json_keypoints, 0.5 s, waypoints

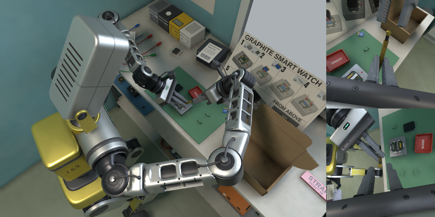R 439 -73 206, -41 47 -79, 91 27 -31, 26. L 401 -29 144, 51 -60 -62, -76 -65 0, 8. Base. Camera 90 -458 1017, 22 45 -86, 85 -52 -5
{"right": {"points": [487.1, -128.6, 300.7, 417.5, -78.8, 213.5, 459.5, -66.2, 199.3]}, "left": {"points": [339.0, 43.0, 218.5, 390.2, -37.6, 144.5, 411.1, -19.5, 144.4]}, "base": [0.0, 0.0, 0.000]}

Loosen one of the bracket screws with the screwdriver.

{"right": {"points": [460.9, -101.3, 255.0, 393.9, -50.3, 166.9, 432.4, -39.2, 154.1]}, "left": {"points": [339.0, 42.9, 218.6, 393.1, -35.2, 144.6, 408.2, -22.1, 144.5]}, "base": [-0.2, 0.0, 0.000]}
